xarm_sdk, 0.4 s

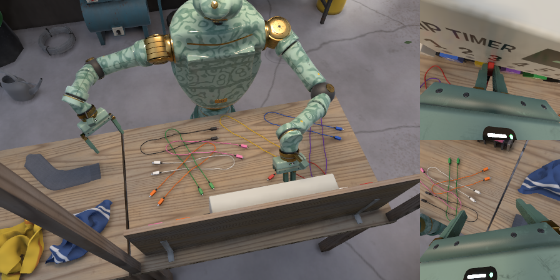R 340 -491 264, 42 30 -86, 58 -82 0, 110. L 636 161 215, 58 0 -82, 2 -100 1, 13. Base. Camera 1002 -200 1320, -49 8 -87, 19 98 -1
right.set_servo_cartesian([340.1, -490.6, 263.7, -180.0, -31.0, 35.3])
right.set_gripper_position(850)
left.set_servo_cartesian([635.9, 161.2, 214.6, 179.1, -35.2, 1.5])
left.set_gripper_position(98)
base.move(0.0, 0.0, 0.0)

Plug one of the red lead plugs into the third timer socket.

right.set_servo_cartesian([340.6, -490.6, 263.5, -180.0, -31.0, 35.3])
left.set_servo_cartesian([636.3, 161.0, 215.1, 179.1, -35.2, 1.5])
left.set_gripper_position(214)
